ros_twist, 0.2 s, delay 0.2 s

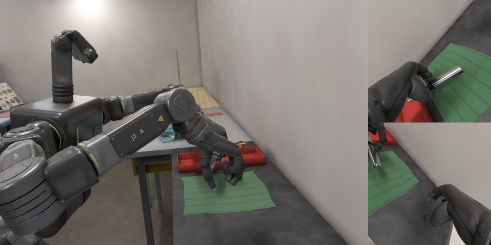R 549 -234 962, 0 0 -100, 90 44 0, 34, tips 15 22 124, 24 72 125, 7 72 125, -10 40 67, -21 40 60. L 520 61 914, -1 0 -100, -99 11 1, 19, tips 15 -29 124, 24 -63 126, 6 -63 126, -10 -42 56, -22 -42 51. Base. Camera 571 -887 1269, -15 96 -24, 99 13 -9

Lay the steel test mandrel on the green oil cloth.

right_twist: {linear: {x: -0.001, y: -0.003, z: 0.000}, angular: {x: 0.01, y: 0.00, z: 0.00}}
right_gripper: {position: 0.034}
right_thumb: {thumb_x: 0.000, thumb_y: 0.000, thumb_z: 0.000}
right_index: {index_x: 0.000, index_y: 0.000, index_z: 0.000}
right_middle: {middle_x: 0.000, middle_y: 0.000, middle_z: 0.000}
right_ring: {ring_x: 0.000, ring_y: 0.000, ring_z: 0.000}
right_little: {little_x: 0.000, little_y: 0.000, little_z: 0.000}
left_twist: {linear: {x: -0.011, y: -0.076, z: -0.149}, angular: {x: -0.03, y: -0.03, z: 0.30}}
left_gripper: {position: 0.004}
left_thumb: {thumb_x: 0.000, thumb_y: 0.000, thumb_z: 0.000}
left_index: {index_x: 0.000, index_y: 0.000, index_z: 0.000}
left_middle: {middle_x: 0.000, middle_y: 0.000, middle_z: 0.000}
left_ring: {ring_x: 0.000, ring_y: 0.000, ring_z: 0.000}
left_little: {little_x: 0.000, little_y: 0.000, little_z: 0.000}
cmd_vel: {linear: {x: 0.000, y: 0.000}, angular: {z: 0.00}}
